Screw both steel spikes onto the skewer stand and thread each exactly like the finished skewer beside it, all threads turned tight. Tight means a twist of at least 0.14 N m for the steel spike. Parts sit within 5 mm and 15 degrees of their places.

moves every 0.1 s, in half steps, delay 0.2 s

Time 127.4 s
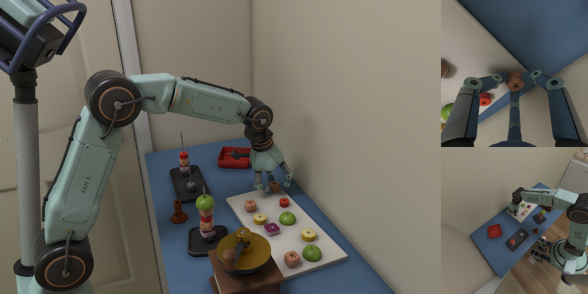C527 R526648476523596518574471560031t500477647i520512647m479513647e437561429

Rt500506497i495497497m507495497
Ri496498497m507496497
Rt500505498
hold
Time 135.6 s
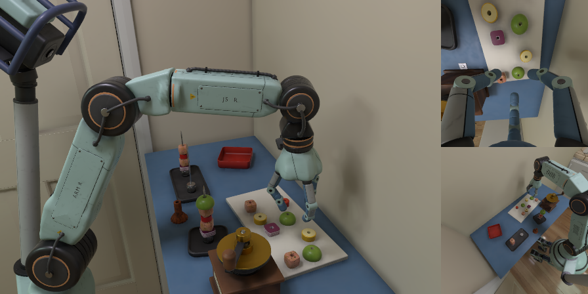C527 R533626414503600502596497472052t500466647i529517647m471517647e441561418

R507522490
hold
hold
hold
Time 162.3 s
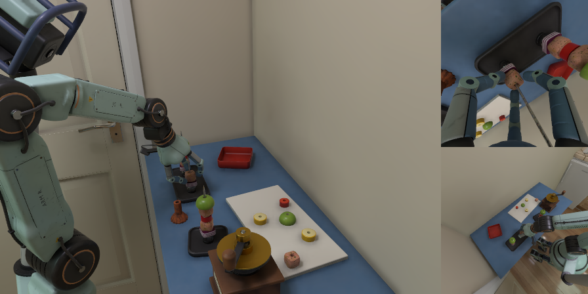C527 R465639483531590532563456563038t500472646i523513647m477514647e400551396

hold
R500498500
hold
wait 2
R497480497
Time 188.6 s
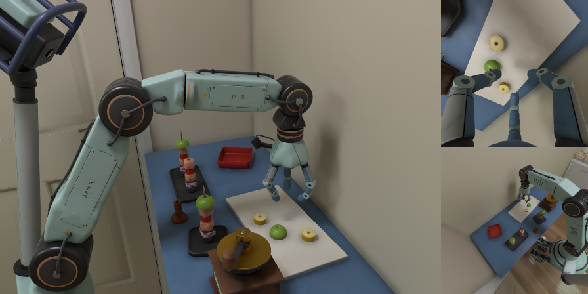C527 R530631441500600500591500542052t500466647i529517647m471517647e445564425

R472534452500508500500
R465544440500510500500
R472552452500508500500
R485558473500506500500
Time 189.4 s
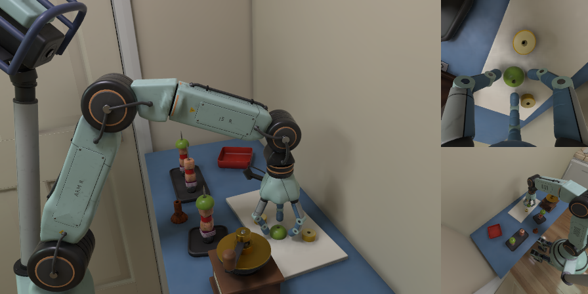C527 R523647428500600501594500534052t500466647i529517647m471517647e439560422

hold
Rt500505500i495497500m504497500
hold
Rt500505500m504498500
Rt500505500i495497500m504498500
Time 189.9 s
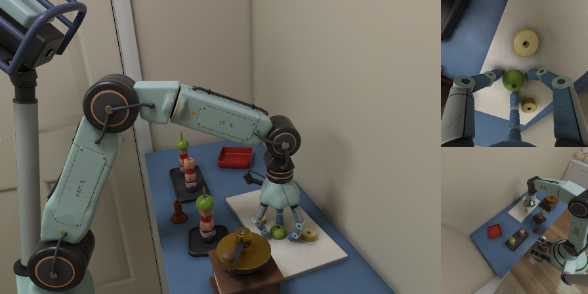C527 R523650428500600500594500534050t500467647i529517647m472516647e440560422

Rt500505500i495497500m504498500
Rt500501500i499499500m504498500
Rt500502499i498498499m501499499
Rt500505498i493496497m505497498
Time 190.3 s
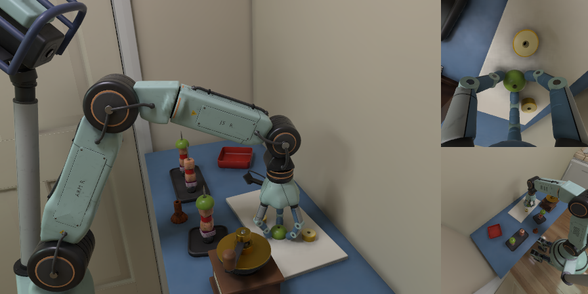C527 R523649428500600500594500534039t500473647i524514647m477514647e440560422

Rt500507498i492495497m506497498
Rm506497498
hold
Rt500505498
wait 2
R500482500
R495460503
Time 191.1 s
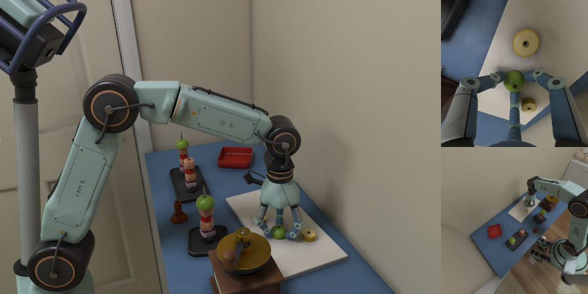C527 R523650428500600500594500534037t500474646i523514647m478513646e440560422

R476444520503496488500
R452438543507490475500
R434438558510488463500
R425442566510486457500
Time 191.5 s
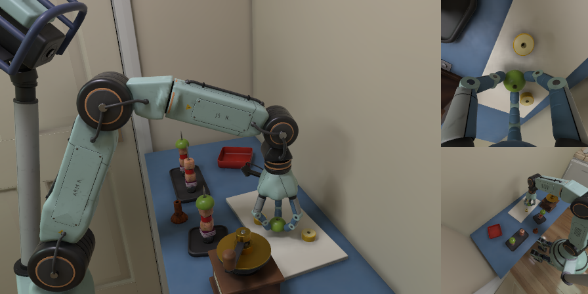C527 R521642430504600501594496535037t500474646i523514647m478513646e435558421

R422446569508482471500
R424448570505480489500
R425452572502478499500
R428452571501478502500
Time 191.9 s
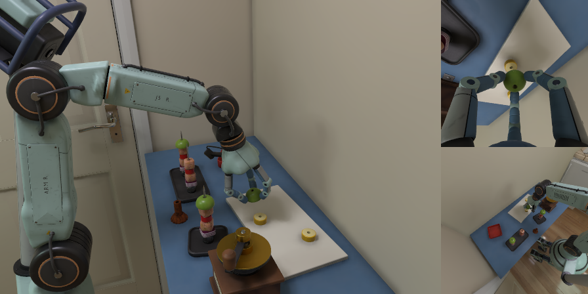C527 R506629444529595509585470544037t500474646i523514647m478513646e406551417

R425450572501478504500
R425450572500478506500
R427452573494480513500
R427454573485482523500
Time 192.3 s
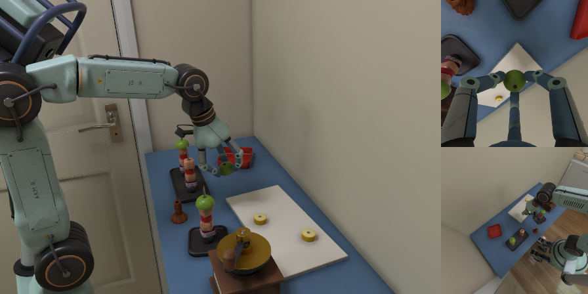C527 R490619460528595515576469557037t500474646i523514647m478513646e397550409

R431458574477484531500
R437464569474486534500
R449480556482490526500
R466496538491494516500
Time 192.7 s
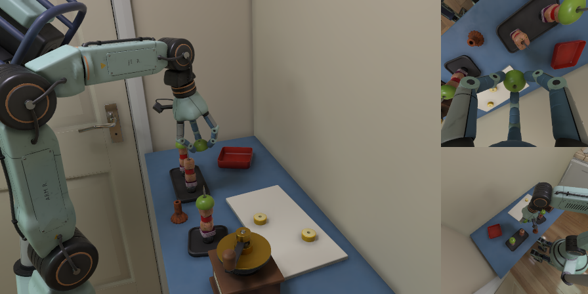C527 R474609475513599508571485569037t500474646i523514647m478513646e405550408

R482502518
hold
hold
hold
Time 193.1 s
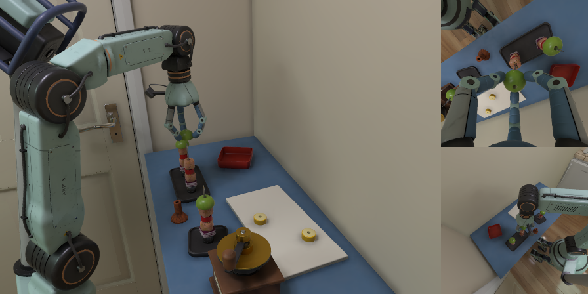C527 R465606484501600500568500573037t500474646i523514647m478513646e413551415

R500514500
R500528500
R500534500
R500540500m506496498
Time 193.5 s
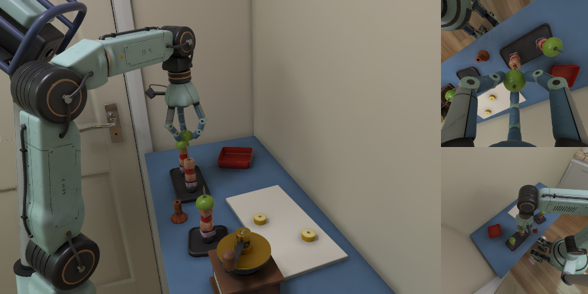C527 R465607484500600500568500573037t500474646i523514647m478513646e413551415

R500548500
R500554500
R500546500
R500532500
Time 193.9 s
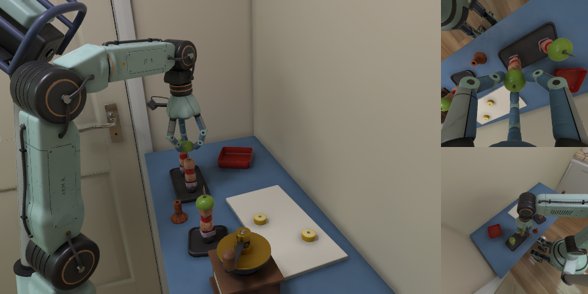C527 R465616484500600500568500573037t500474646i523514647m478513646e413551415

R500516500
hold
hold
Rt500504499i495497498m504497498
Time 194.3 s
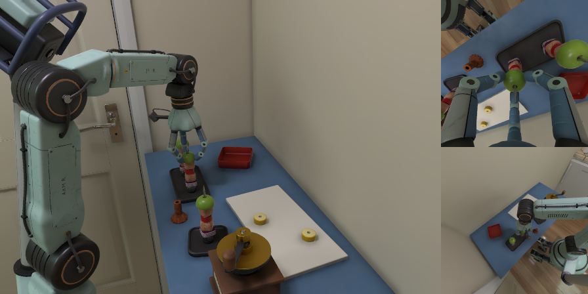C527 R465624484500600500568500573037t500474646i523514647m478513646e413551415

Rt500501500i498499500m501499500
Rt500499500i501501500m499501500
Rt500497500i503502500m497502500
Rt500495500i504502500m496503500
Rt500494500i506503500m495503500
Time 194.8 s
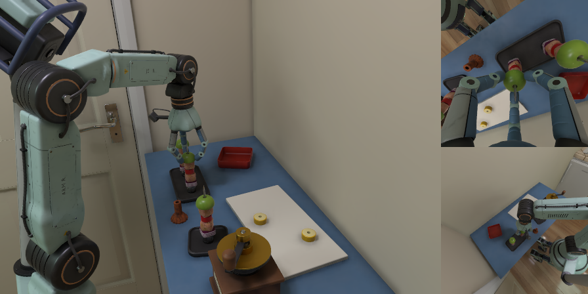C527 R465624484500600500568500573039t500473647i524514647m477513647e413551415

Ri504502500
hold
hold
hold
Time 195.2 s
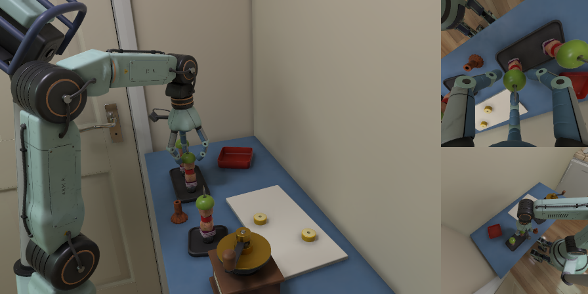C527 R465624484500600500568500573051t500467647i529517647m472516647e413551415

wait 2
R500478500
R499452498502500499500
R492424491509500492500
R484404483517500484500t500495500i505502500m495503500
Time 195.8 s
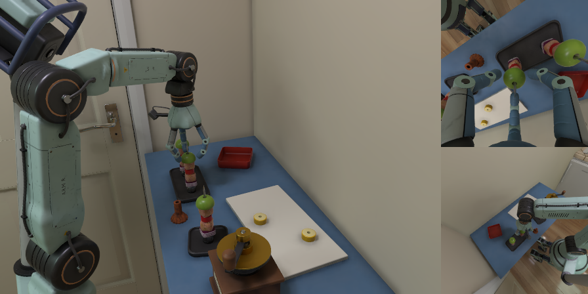C527 R465620484500600500568500573052t500466647i529517647m471517647e413551415

R473398470526500476500t500483500i515508500m485509500
R463406460531500471500t500483500i515508500m485509500
R467430463526500476500m489506500
R477458473516500486500i505503499
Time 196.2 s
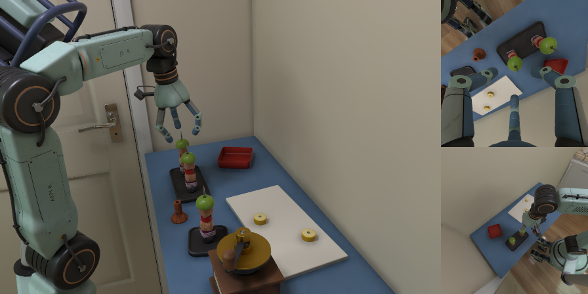C527 R462600479514598515567480572072t500455647i538522647m463522647e405550403

R489482488
hold
R500500500500500500500
hold
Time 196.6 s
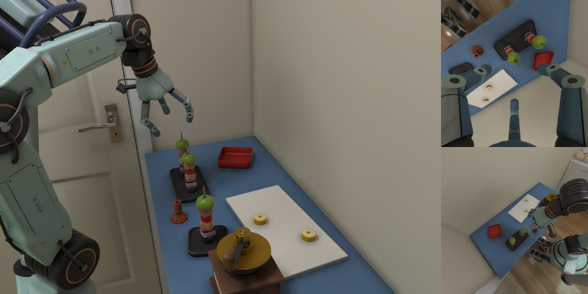C527 R457592475523594525564466569088t500448647i545526647m455526647e397553388

hold
hold
hold
hold
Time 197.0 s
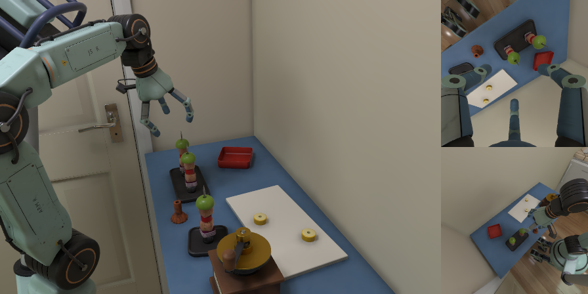C527 R457592475523594525564466569088t500448647i546526646m455526647e397553387

hold
hold
hold
hold
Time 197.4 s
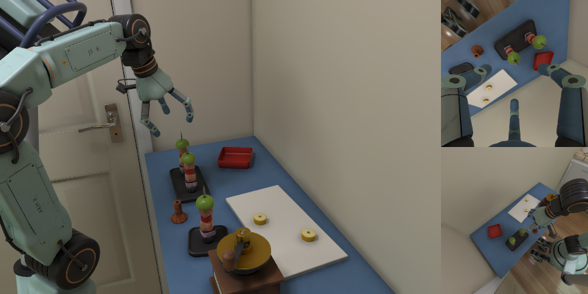C527 R457592475523594525564466569088t500448647i546526646m455526647e397553388

hold
hold
hold
hold
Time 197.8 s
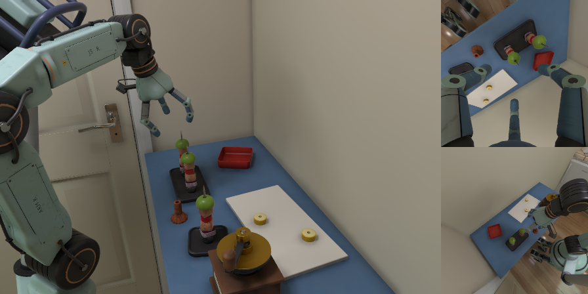C527 R457592475523594525564466569088t500448647i546526646m455526647e397553388

done
